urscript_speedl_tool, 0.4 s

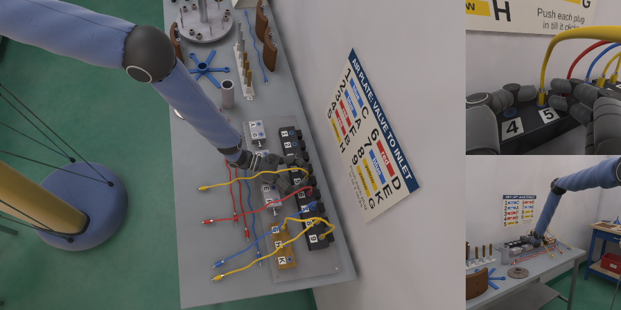R 250 972 420, 95 10 -28, -29 3 -96, 19, tips 0 -22 159, 15 20 160, -15 19 160. Base. Camera 1041, -1 88 47, 100 1 0

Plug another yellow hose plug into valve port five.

speedl(in_tool([0.001, 0.001, -0.063, 0.00, -0.07, -0.02]), a=5)
rq_move(220)
set_thumb([0.000, 0.005, 0.000])
set_index([0.000, -0.008, 0.001])
set_middle([0.000, -0.003, 0.001])
set_base([0.000, 0.000, 0.000])
